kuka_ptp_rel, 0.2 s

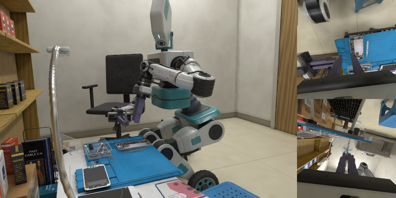R joints 23 8 -50 87 -74 41 -88, 386 208 80, 1 100 0, -99 0 -10, 9. L joints 44 71 -40 144 72 -98 63, 349 271 110, 28 0 -96, 0 100 0, 34. Torso joints 20. Camera 631 1286 373, -32 -93 -16, -94 33 -3

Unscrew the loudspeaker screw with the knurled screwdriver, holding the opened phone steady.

R: PTP_REL {A1 2.67, A2 0.13, A3 -3.68, A4 -1.21, A5 3.27, A6 -3.04, A7 -1.12}
R: GRIP(0.0)
L: PTP_REL {A1 0.15, A2 0.00, A3 0.10, A4 0.01, A5 0.21, A6 -0.14, A7 0.03}
L: GRIP(26.4)
SET_torso({t1 -1.1})
